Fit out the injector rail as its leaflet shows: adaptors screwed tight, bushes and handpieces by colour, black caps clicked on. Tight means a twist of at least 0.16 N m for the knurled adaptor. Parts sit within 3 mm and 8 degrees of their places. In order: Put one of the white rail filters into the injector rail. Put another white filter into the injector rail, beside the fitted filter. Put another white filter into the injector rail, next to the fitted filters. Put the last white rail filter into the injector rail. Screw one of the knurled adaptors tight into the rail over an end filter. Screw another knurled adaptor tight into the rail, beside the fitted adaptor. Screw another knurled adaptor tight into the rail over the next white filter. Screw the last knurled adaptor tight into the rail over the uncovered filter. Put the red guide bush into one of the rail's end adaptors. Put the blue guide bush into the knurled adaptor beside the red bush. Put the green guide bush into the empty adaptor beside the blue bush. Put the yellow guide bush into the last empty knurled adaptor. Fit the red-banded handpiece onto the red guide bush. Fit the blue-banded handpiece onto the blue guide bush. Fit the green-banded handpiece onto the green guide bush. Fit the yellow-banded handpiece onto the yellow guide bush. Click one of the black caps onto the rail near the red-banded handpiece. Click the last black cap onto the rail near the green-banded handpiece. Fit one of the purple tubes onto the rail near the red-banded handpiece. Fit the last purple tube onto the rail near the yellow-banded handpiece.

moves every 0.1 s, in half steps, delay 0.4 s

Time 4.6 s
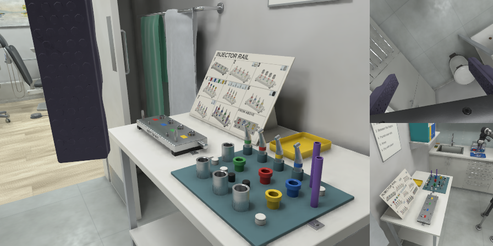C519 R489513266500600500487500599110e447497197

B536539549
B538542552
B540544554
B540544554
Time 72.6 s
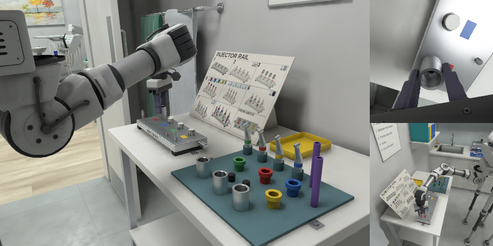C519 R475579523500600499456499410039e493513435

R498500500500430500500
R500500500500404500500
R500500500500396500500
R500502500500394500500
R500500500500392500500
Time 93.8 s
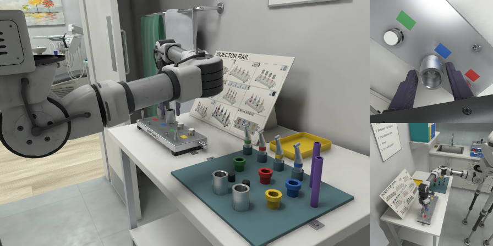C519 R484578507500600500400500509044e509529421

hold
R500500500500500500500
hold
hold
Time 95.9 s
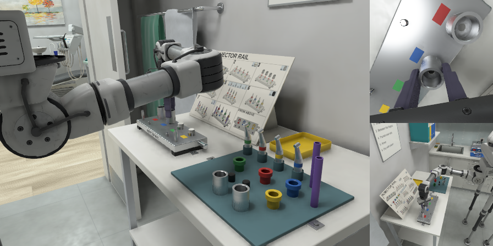C519 R484579506499600499538501593034e509526420

R500502500500614500500
R500502500498612500500
R500502500498612500500e498494500
R502500500500612500500
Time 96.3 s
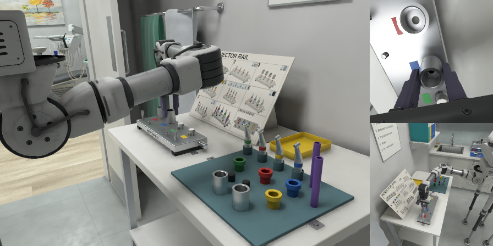C519 R484579506499600500594501535033e509524420

R502500500500612500500
R502500500500612500500
R502500500500614500500
R502500500500614500500
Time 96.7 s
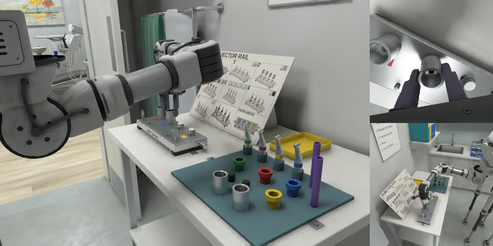C519 R484579506500600499589500455034e508522420

R502502500500610500500
R502502500500592500500
R502500500500568500500
R502500500500538500500
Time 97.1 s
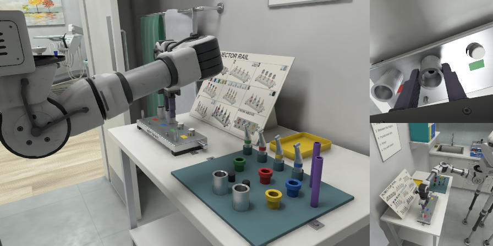C519 R484579507500600500527500404033e508519420

hold
hold
hold
R502500500500500500511
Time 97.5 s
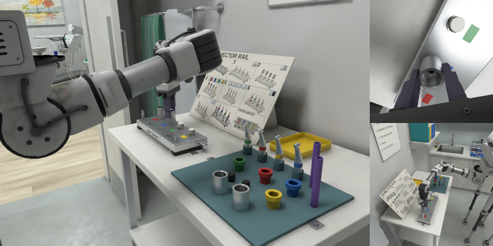C519 R484579507500600500461499408033e507516420

hold
hold
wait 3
R498500500500476500500
R498500500500432500500
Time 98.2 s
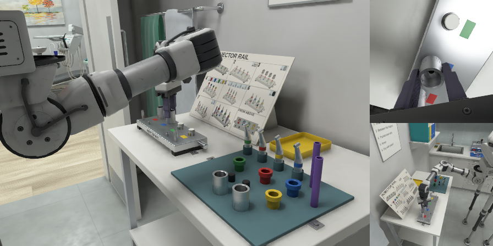C519 R484579507500600500456499410034e507515420

R500502500500398500500
R500502500498388500500
R500500500500388500500e504522504
R500498500500388500500
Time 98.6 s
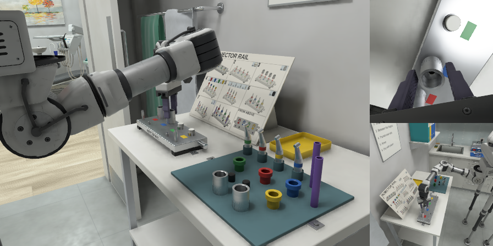C519 R484579506500600500461500408045e507516420

R500500500500388500500
R500500500500388500500
R500502500500388500500
R500500500500388500500
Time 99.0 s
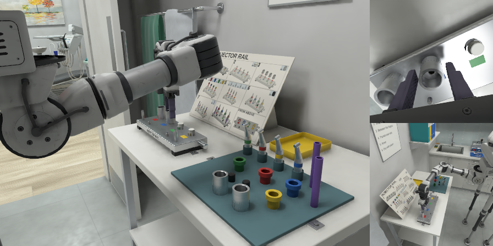C519 R484579507500600499537499407045e508519420

R500500500500388500500
R500500500500386500500
R500500500500386500500
R500500500500388500500
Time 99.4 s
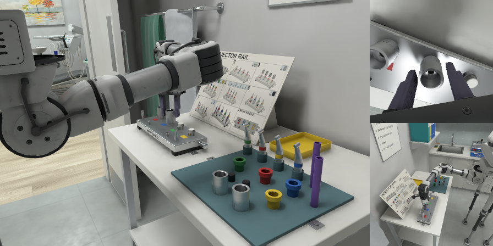C519 R485579506500600499593500464045e508522420

R500500500500388500500
R500500500500388500500
R500500500500388500500
R500500500498388500500
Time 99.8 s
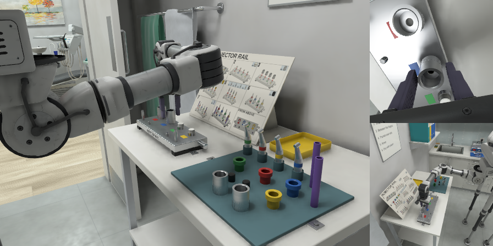C519 R484579506500600499589500545045e509524420

R498500500498388500500e499516506
R498500500500388500500
R500500500500388502500
R502500500500388500500
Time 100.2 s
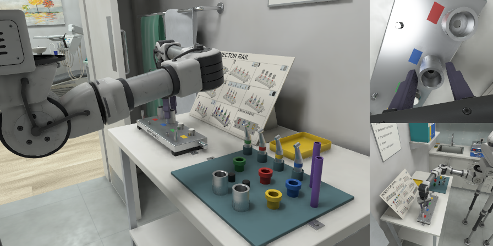C519 R485579506500600500527500596045e509526420

R500500500500388500500
R500500500500388500500
R500500500500398500500
R500500500500418500500
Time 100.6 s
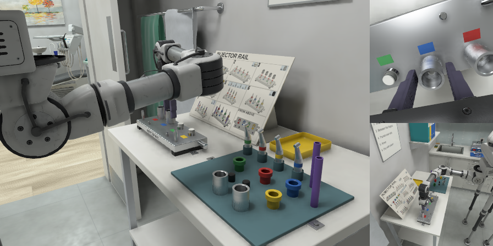C519 R484579506500600499448500585045e509528421

R500500500500446500500
R500500500500476500500
hold
hold
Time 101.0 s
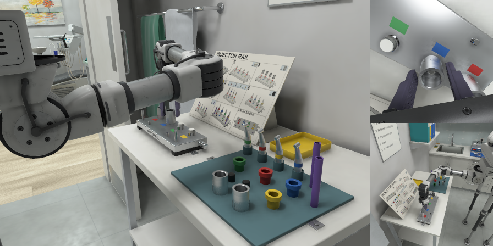C519 R484579506500600500402500522045e509529421

R500500500500500500484
hold
hold
hold
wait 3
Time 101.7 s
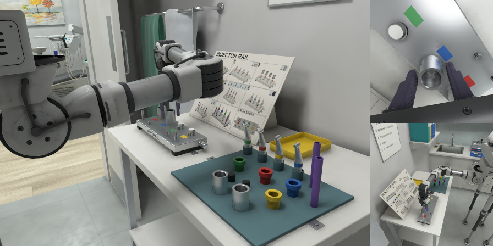C519 R484579506499600500400499498045e509530421

R500500500500500500492
R500500500500524500500
R500500500500568500500
R500500500500602500500
R500500500498612500500
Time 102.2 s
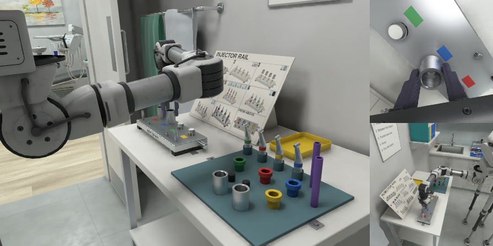C519 R484579506499600500400499498034e509530421

R500500500498612500500
R500500500500612500500e500500500
R500500500500612498500
R500500500500612498500
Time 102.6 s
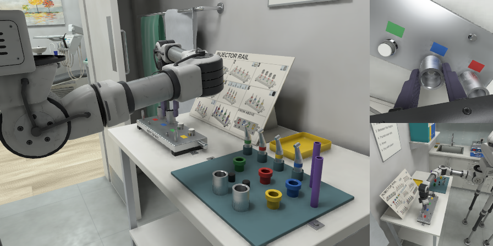C519 R484579506500600500413500549034e509529421

R500500500500612500500
R500500500500614500500
R500500500500614500500
R500500500500612500500
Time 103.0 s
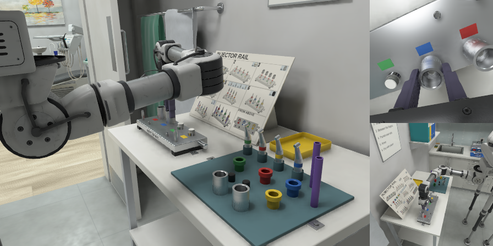C519 R484579506500600499476501597034e509528421

R500500500500612500500
R500500500500612500500
R500500500500612500500
R500500500500612500500
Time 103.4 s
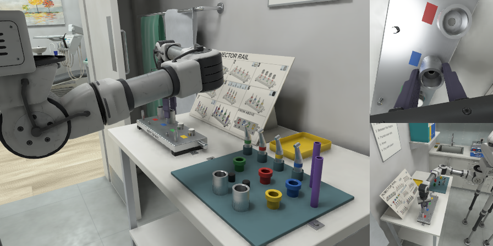C519 R484579506500600499556501583034e509526420

R500500500500614500500
R500500500500614500500e500494498
R500500500500612500500
R502500500500612500500
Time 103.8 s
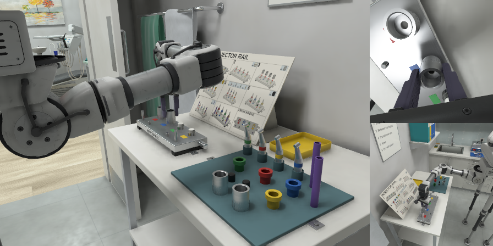C519 R484579506500600499599500515034e508524420

R502500500500612500500
R502500500500612500500
R500500500500614500500
R500500500500614500500
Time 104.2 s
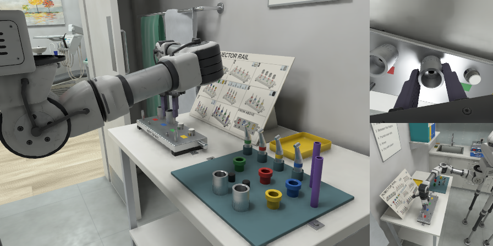C519 R484579506500600499578500437034e508522420

R502500500500602500500
R502500500500580500500
R502500500500554500500
hold
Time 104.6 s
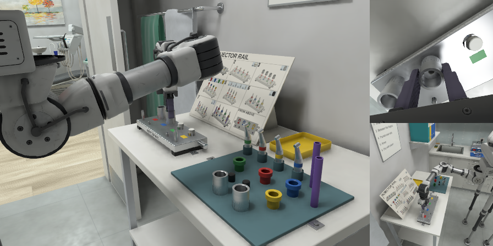C519 R484579507500600499506499400034e508519420

R502500500500506500500
hold
hold
R502500500500500500511
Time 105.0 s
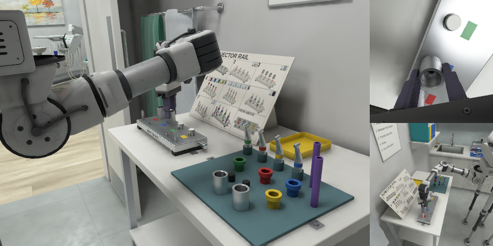C519 R484579507500600499456499410034e507516420

hold
hold
hold
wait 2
R498500500500476500500
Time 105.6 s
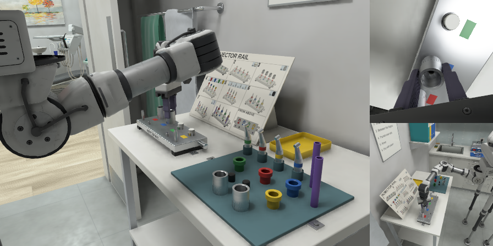C519 R484579507500600499455499411034e507516420

R498500500500434500500
R500500500500404500500
R500500500500394500500
R500500500500392500500
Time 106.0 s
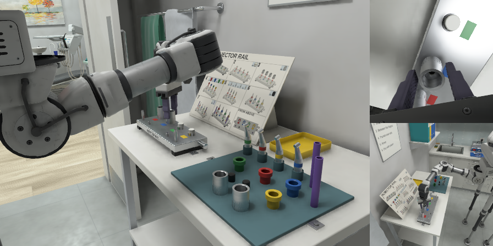C519 R485579506500600499457499410045e507516420

R500502500500392500500e504522502
R500500500500392500500
R500500500500392500500
R500500500500392500500
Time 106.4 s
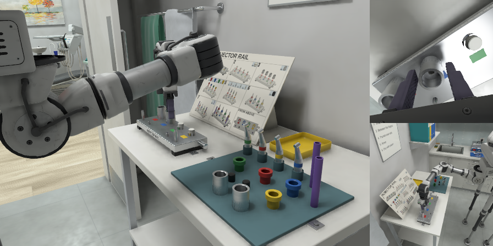C519 R484579507500600499524499403045e508519420

R500500500500392500500
R500500500500392500500
R500500500500392500500
R500500500500394500500
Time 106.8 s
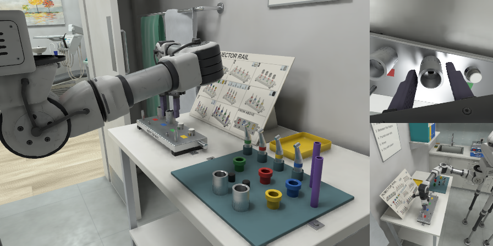C519 R484579506500600499586500449045e508522420

R500500500500394500500
R500500500500392500500
R500500500500392500500
R500500500500392502500
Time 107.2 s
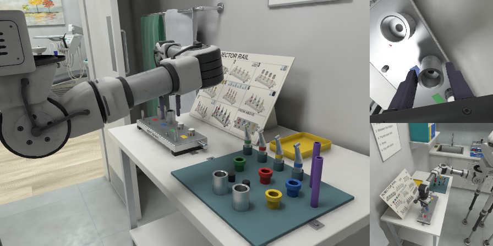C519 R484579506500600499597500526045e508524420

R500500500500392502500
R500500500500392500500
R500500500500392500500
R498500500500394500500
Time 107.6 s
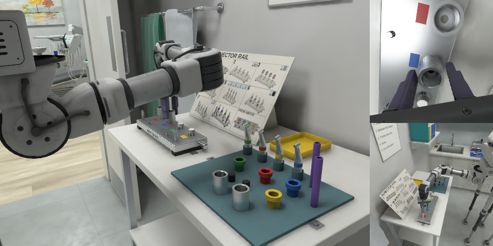C519 R484579506500600499549501587045e509526420

R500500500500394500500
R500500500500392500500
R500500500500392500500e500512502
R500500500500404500500
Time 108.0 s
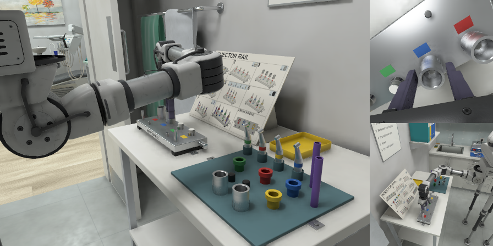C519 R484579506499600499473500596045e509527420

R500502500500422500500
R500500500500448500500
R500500500500476500500
hold
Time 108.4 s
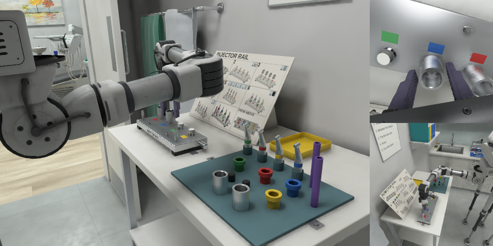C519 R484579506499600499413500549045e509529421

hold
R500500500500502498482
hold
R500500500500500500500
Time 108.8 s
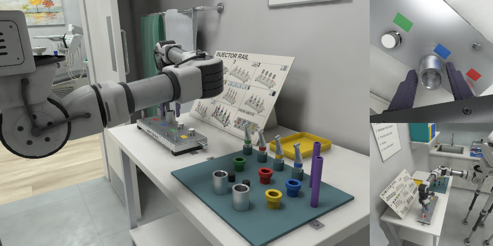C519 R484579506499600499402499519045e509530421

hold
hold
hold
hold
